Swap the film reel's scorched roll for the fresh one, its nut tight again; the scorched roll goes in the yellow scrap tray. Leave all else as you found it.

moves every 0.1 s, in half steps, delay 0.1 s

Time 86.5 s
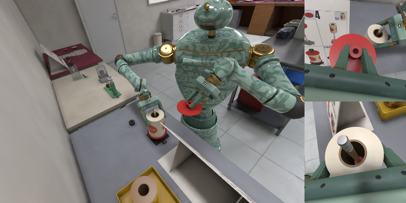C538 R492641381535570437413500451096e439592479 L530608375428564475467500595027e626603354

Re504524505
Re506526504
Re505524502
Re506526504
Re510532503
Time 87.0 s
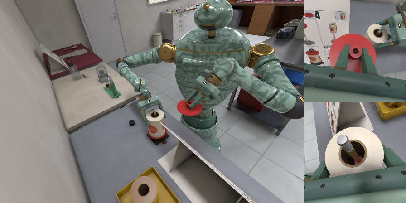C538 R492641381535570437413500451096e440598480 L530608375428564475467500595027e626603354

hold
R500498500498500501500
hold
hold
R500502500498500501514
hold
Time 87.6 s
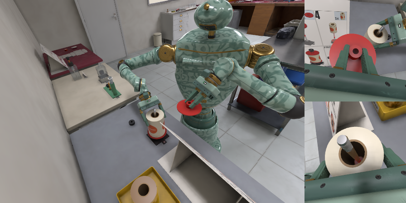C538 R492641381535570438413500451096e441602481 L530608375428564475467500595027e626603354

hold
hold
R501494502
R497476508
R492456516
R486438525501498502500
